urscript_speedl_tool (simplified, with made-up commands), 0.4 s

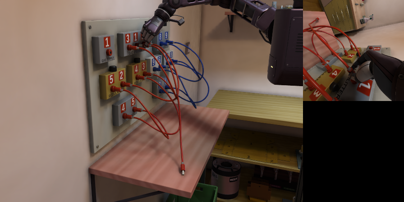R -20 128 1180, -46 83 32, -34 17 -92, 2, tips 9 29 104, 13 50 105, 6 38 53, -9 36 47, -18 35 43. Base. Camera 547, 0 30 95, 100 0 0

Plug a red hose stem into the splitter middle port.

speedl(in_tool([0.001, 0.000, 0.002, 0.23, 0.06, 0.33]), a=5)
rq_move(255)
set_thumb([0.003, -0.002, 0.002])
set_index([0.000, 0.000, 0.000])
set_middle([0.000, 0.000, 0.000])
set_ring([0.000, 0.000, 0.000])
set_little([0.000, 0.000, 0.000])
set_base([0.000, 0.000, 0.000])
